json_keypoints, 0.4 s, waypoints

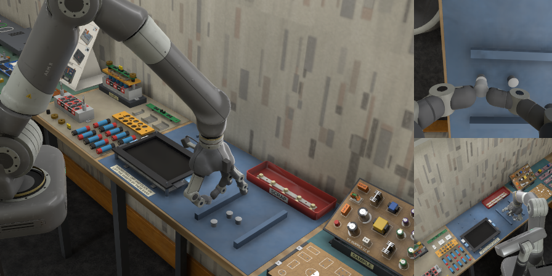R 531 -33 80, 3 2 -100, 88 47 4, 11, tips 0 -20 158, 30 97 175, 0 14 160, -30 97 175. Base. Camera 222 -1080 899, 23 83 -50, 97 -25 3
{"arm": {"points": [526.7, -36.2, 199.7, 517.1, -40.6, 79.2, 544.1, -26.2, 80.4], "thumb": [0.0, -20.2, 157.8], "index": [30.3, 97.3, 175.4], "middle": [0.0, 13.8, 159.8], "ring": [-30.3, 97.3, 175.3]}, "base": [0.0, 0.0, 0.000]}

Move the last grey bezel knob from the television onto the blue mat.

{"arm": {"points": [554.4, -81.8, 151.0, 550.0, -84.2, 30.7, 567.7, -74.8, 31.5], "thumb": [0.0, -17.8, 156.6], "index": [30.3, 101.8, 173.0], "middle": [0.0, 10.8, 157.8], "ring": [-30.3, 101.8, 173.0]}, "base": [-0.2, 0.0, 0.000]}
